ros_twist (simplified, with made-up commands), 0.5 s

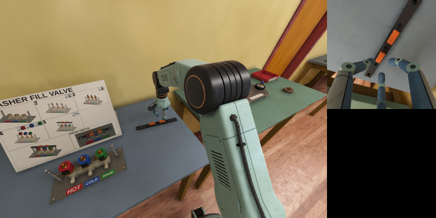R 547 16 998, 0 -1 -100, 100 -3 0, 37, tips 0 -26 147, 23 13 147, -23 13 147. Base. Camera 52 182 1516, 70 -25 -67, -33 -94 0

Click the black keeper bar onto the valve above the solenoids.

twist: {linear: {x: -0.001, y: 0.005, z: -0.069}, angular: {x: 0.00, y: 0.00, z: 0.00}}
gripper: {position: 0.037}
thumb: {thumb_x: 0.000, thumb_y: 0.000, thumb_z: 0.000}
index: {index_x: 0.000, index_y: 0.000, index_z: 0.000}
middle: {middle_x: 0.000, middle_y: 0.000, middle_z: 0.000}
cmd_vel: {linear: {x: 0.000, y: 0.000}, angular: {z: 0.000}}
